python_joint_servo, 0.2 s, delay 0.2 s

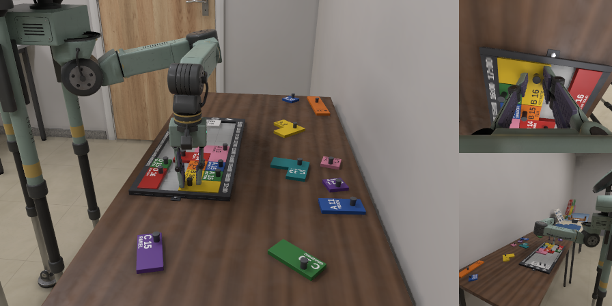R joints -27 99 86 119 80 89 -10, 580 -230 38, 0 0 -100, -99 -14 0, 28. Torso joints 547. Base. Camera 764 -1048 517, -9 89 -44, 99 11 1
arm.servo_j([-0.473, 1.724, 1.499, 2.073, 1.399, 1.559, -0.173])
arm.gripper.move(0.028)
torso.move(0.547)
base.move(0.000, 0.000, 0.000)

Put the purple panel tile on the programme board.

arm.servo_j([-0.474, 1.734, 1.483, 2.070, 1.383, 1.568, -0.171])
